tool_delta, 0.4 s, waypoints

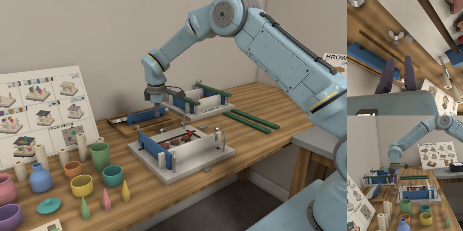R -63 352 859, -1 99 12, 2 12 -99, 21. Camera 1251, 0 39 92, 100 1 0

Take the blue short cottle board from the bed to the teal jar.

R509603485493505552500
